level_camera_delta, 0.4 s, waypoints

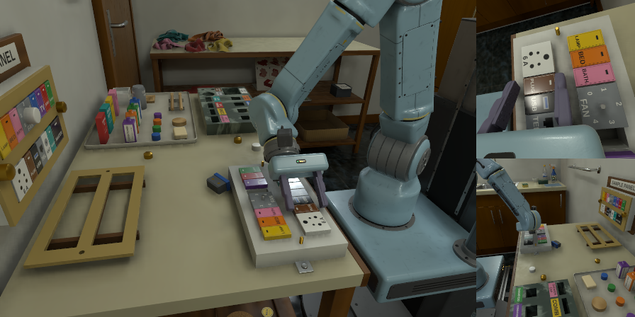R 103 341 456, 15 58 -80, -98 0 -18, 51. Camera 388, 1 48 87, 100 -2 0

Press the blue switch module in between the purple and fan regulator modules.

R473480519505486502496
